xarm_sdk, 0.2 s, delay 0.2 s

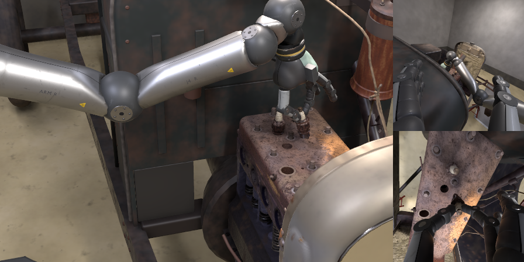R 765 -266 137, 24 5 -97, 87 43 24, 8, tips 0 -14 144, 23 77 145, 0 12 146, -23 78 145. L 465 34 484, 54 -84 -11, -82 -55 16, 126, tips 0 76 145, 23 -74 147, 0 -74 147, -23 -74 147. Camera 291 -1276 782, 20 82 -53, 97 -25 -1
right.set_servo_cartesian([765.0, -266.3, 136.9, 166.0, 3.6, 115.4])
right.set_gripper_position(53)
right.move_thumb(0.0, -13.6, 144.4)
right.move_index(23.0, 77.3, 145.3)
right.move_middle(0.0, 11.9, 146.2)
right.move_ring(-23.0, 77.7, 145.4)
left.set_servo_cartesian([464.8, 34.2, 484.3, 122.8, -78.7, 0.3])
left.set_gripper_position(850)
left.move_thumb(0.0, 75.8, 144.9)
left.move_index(23.0, -74.1, 146.5)
left.move_middle(0.0, -74.1, 146.5)
left.move_ring(-23.0, -74.1, 146.5)

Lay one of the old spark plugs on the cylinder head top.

right.set_servo_cartesian([780.5, -270.2, 131.4, 163.7, -0.5, 99.8])
right.set_gripper_position(0)
right.move_thumb(0.0, -4.6, 140.5)
right.move_index(23.0, 78.1, 144.9)
right.move_middle(0.0, -4.1, 138.2)
right.move_ring(-23.0, 78.2, 145.1)
left.set_servo_cartesian([465.1, 34.3, 484.3, 123.1, -78.7, 0.0])
